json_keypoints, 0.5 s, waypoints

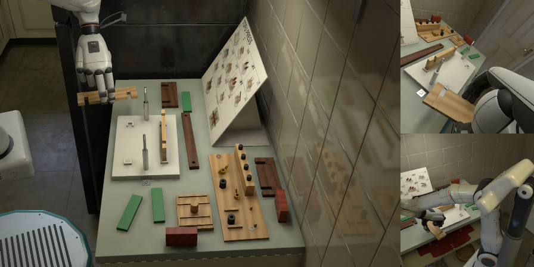R 464 18 108, 3 0 -100, -18 -98 0, 55, tips 21 27 176, 34 103 178, 9 103 177, -14 61 80, -31 60 72. Base. Camera 215 -1247 950, 34 71 -62, 91 -40 3
{"arm": {"points": [460.4, 18.3, 227.6, 471.0, 54.9, 107.8, 457.5, -18.5, 107.4], "thumb": [20.9, 26.9, 176.3], "index": [33.6, 102.5, 177.9], "middle": [9.0, 103.2, 177.4], "ring": [-14.0, 60.9, 79.6], "little": [-31.2, 59.6, 72.4]}, "base": [0.0, 0.0, 0.000]}

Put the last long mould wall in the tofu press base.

{"arm": {"points": [437.7, -28.3, 226.7, 461.1, -8.7, 106.9, 419.7, -51.6, 106.6], "thumb": [22.4, 46.5, 172.8], "index": [32.5, 92.7, 176.1], "middle": [8.8, 94.7, 175.3], "ring": [-14.2, 61.3, 79.4], "little": [-30.4, 59.1, 72.8]}}
